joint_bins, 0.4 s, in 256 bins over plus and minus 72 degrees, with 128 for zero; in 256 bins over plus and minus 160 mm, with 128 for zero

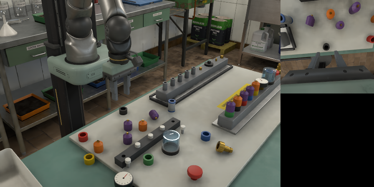R joints 16 24 -6 114 3 43 -23, 471 -159 90, 0 0 -100, 0 -100 0, 45. Torso joints 529. Camera 1079 -722 542, -59 65 -48, 74 68 0

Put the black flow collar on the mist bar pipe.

127 132 128 128 128 124 129 104 128
